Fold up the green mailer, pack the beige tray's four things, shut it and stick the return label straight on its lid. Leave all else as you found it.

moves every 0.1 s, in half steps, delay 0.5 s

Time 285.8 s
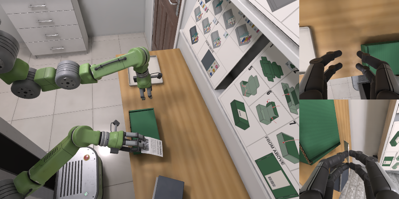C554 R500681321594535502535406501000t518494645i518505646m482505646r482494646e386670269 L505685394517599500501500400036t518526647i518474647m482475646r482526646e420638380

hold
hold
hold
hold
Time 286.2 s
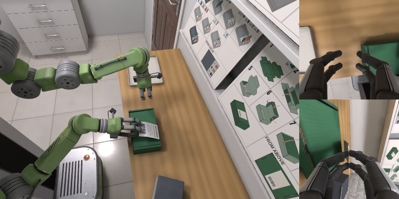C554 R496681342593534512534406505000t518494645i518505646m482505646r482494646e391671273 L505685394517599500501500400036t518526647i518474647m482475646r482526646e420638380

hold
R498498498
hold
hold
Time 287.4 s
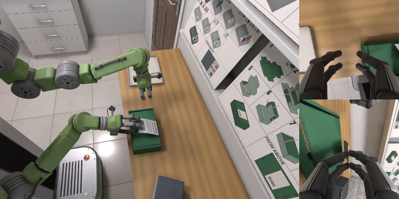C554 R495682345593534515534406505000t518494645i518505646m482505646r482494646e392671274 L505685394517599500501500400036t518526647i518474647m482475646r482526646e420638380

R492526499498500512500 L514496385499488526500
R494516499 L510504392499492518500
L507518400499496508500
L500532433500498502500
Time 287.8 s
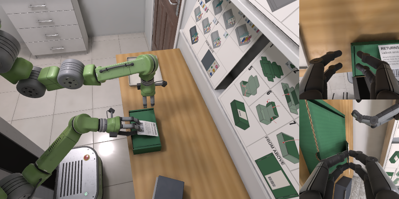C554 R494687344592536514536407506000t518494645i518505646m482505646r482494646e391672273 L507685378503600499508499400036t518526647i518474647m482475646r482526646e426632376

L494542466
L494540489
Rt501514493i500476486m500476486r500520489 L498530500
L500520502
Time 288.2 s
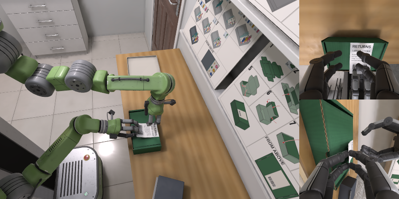C554 R493692344590542514541409507000t518494645i518505646m482505646r482494646e391671273 L510686354486599498515500401036t518526647i518474647m482475646r482526646e440623365

L498516502
L496516501
hold
Lm500499501r500500501
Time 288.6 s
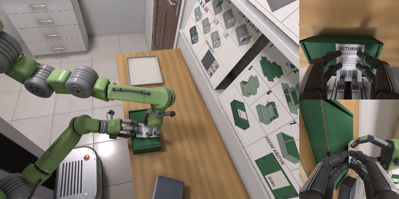C554 R493692344590542514541409507000t518494645i518505646m482505646r482494646e391671273 L509694346485599498516501401036t518526647i518474647m482475646r482526646e442626360

hold
Rt500511494i500482490m500481490r500516492 Li500499501
Rt500504498i500493497m500493497r500506498
Rt500499500i500501500m500501500r500499500
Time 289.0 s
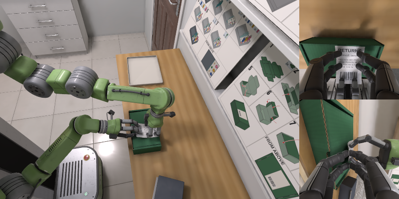C554 R493692344590542514542409507000t518494646i518505646m482505646r482494646e391671273 L510695346487599498516500401036t518526646i518474646m482474646r482526646e442627360

Rt500499500m500501500r500499500 Lt501501501
Rt500498500i500502500m500502500r500498500 Lr500501500
Rt500498500i500502500m500502500r500498500 Li500499502m500499500
Rt500494500i500507500m500507500r500494500
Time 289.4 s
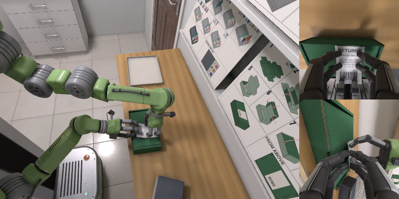C554 R493692344590542514542409507000t518494646i518505646m482505646r482494646e391671273 L510695346487599498516500401036t518526646i518474646m482474647r482526647e442627360

Rt500487500i500512500m500513500r500487500
Rt500486500i500511500r500486500
Rt500488500i500508500r500487500
Rt500492500r500488500 Lm500501500
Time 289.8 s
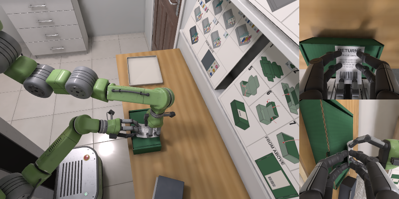C554 R493692344590542514541409507000t518491646i518507646m482507647r482491646e391671274 L510695346487599498516500401035t518525646i518474646m482474647r482526647e442627360

Rt501494500r500488500
Rt501502499i500493498m500493497r500502499
Rt500513497i500481493m500481493r500515495 Lt500502501
Rt500523492i500469485m500469485r500528487
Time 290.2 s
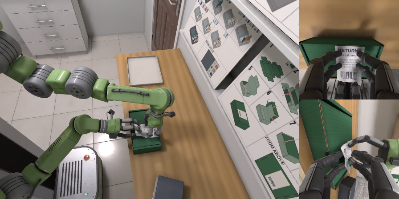C554 R493691344590542514541409507022t518479646i518517646m482518647r482484646e391671274 L510695346487599498516500401035t519526647i518474646m482473647r482526647e442627360

Rt500524489i500469482m500469482r500531482
R498498500498498500500t500511495i500488494m500485492r500519490
R498494500488494498500t500503499i500498500m500495498r500510496 Lm500499500r500499500
R498490500476488496500t500498501i500504502m500501501r500504499 Li500498501
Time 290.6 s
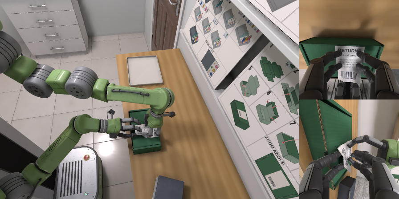C554 R493691344590542514541409507024t519477645i518516646m482516645r482484645e391671274 L510695346488599499516501401035t519526647i518474646m482474647r482526647e442627360

R498490500471486494500t500495502i500507503m500504502r500501500
R496494499471486494500t500493502i500508503m500506502r500499500
R494496499476488498500t500492502i500508503m500507502r500498500
R490498498482492499500t500492502i500507503m500507503r500498500 Lt501502500i500497501
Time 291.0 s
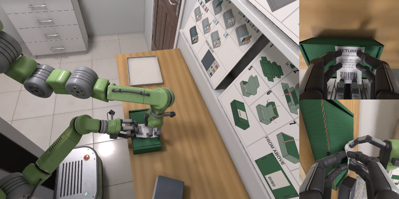C554 R493692344589542514542409509000t519489642i518501640m482503640r482492643e391671274 L510695346487599498516500401035t518526647i518475647m482475647r482527647e442627360

R486502497490496498500t500492502i500506502m500506502r500499500
R484500497t500497502i500508502m500510503r500495501
R484498497504502501500m500508502r500496500
R482498497512506502500t500501501i500505501r500498499
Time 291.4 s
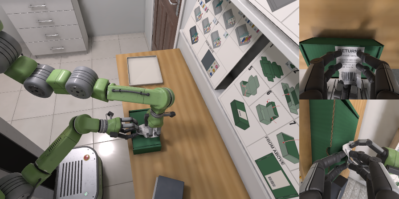C554 R493690344590542514536412530007t518486644i518508643m482507643r482487645e391670274 L510695346487599498516500401035t518526647i518474647m482474647r482526647e442627360

R479498494514508503500 Lt500502501
R475498493514508503500
R472498495518510503500r500502498 Lt500501501
R472498495522512504500r500503497 Li500496502
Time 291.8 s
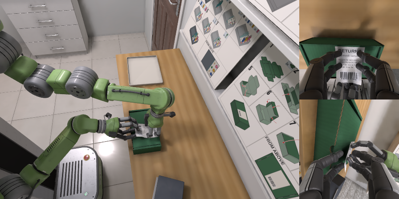C554 R491691344590542515535413536022t518479646i518516646m482516646r482480648e390670272 L510695346487599498516500401036t519526646i518474646m482474647r482526647e442627360

R471500494522512504500r500503498
R474498495520510504500r500501500
R484500497512506502500
Rr500500501 Li500496502
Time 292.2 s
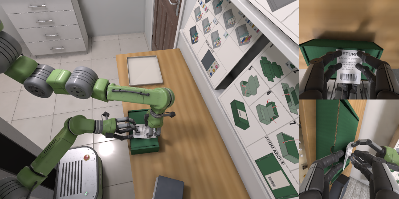C554 R487691343590542515538411525024t518480647i518520646m482520647r482477648e389670270 L510695346487599498516500401036t518527647i518475646m482474647r482526647e442627360

Lt500500501
Lt500499500
hold
hold
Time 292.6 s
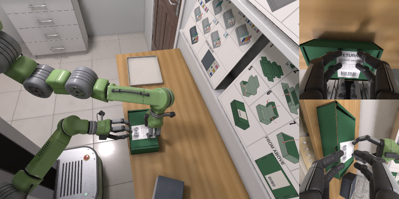C554 R482690342590542515541409508024t518480647i518520646m482520647r482480646e387670267 L510695346488599498516500401036t519527647i518474646m482474647r482526647e442627360

R502500502 Li500495502
R501500504
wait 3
R491486474499498508500 L492512500499504494500e477530502
R484472444497496516500e469480462 L488508498501508484500e457550500
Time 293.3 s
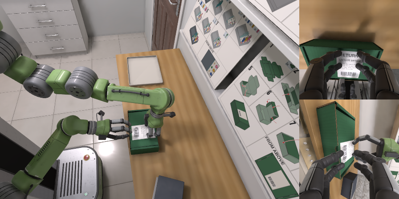C554 R482690342590542514541409507024t518480647i518520646m482520647r482480647e387670267 L510695346488599498516500401036t518527647i518474646m482474647r482526647e442627360

R485460428497494518500e460488462 L489508496501506482500e453548501
R492454423496492520500e459498478 L488508498501504484500e463534501
R503454429497492518500 L482508499
R509460443495494513500 L472506499500500498500i500498501
R510468459496496511500 L464506499i500499501
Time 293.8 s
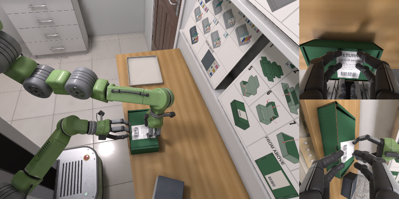C554 R481689340588544515543410508024t518480647i518520646m482520647r482480647e386669265 L510695346490599499515500401036t518526647i518474646m482474647r482526647e440629360

R506476471499496508500 L460506498
R501488484499498504500 L471506501i500501500
hold
R500500500 L496504501
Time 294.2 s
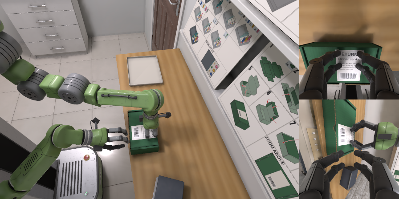C554 R479681325581556519555417513024t518480647i518520646m482520647r482480647e378666260 L508695345502600501511500401038t518526647i518471647m482474647r482526647e431637360

Li500501500
L494504499
L480504498
L464506497498498502500i500502500
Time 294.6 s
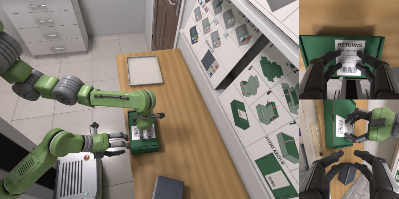C554 R481676318576561521559421516024t518480647i518520646m482520647r482480647e375664262 L502695345503600501512501401038t518526647i518472648m482474647r482526647e425639360

L458506496
L462506497
L472506499
L480504498i500499500
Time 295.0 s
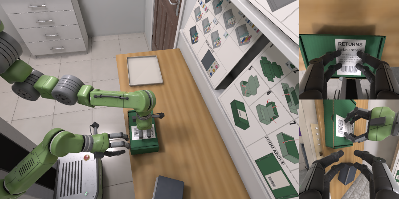C554 R481676318576561520559421516024t518480647i518520646m482520647r482480647e375664262 L501696345502600501512501401038t518526647i518472647m482474647r482526647e425639360

L488504500
Li500498500
hold
Li500498501
